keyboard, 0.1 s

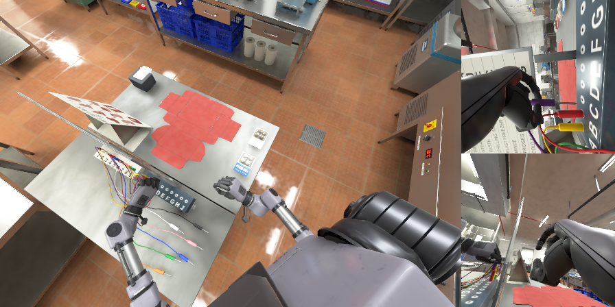R -69 686 107, -93 28 24, -16 -89 42, 8, tips 15 30 108, 22 63 109, 5 43 74, -11 40 66, -27 38 60. L -382 721 151, -33 42 85, -82 31 -48, 1, tips 13 -34 109, 22 -55 110, 5 -45 63, -12 -43 56, -28 -40 50. Base. Head -34 69. Camera 861, 0 93 36, 100 0 0

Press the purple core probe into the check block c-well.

L> f2 i1 l2 x1
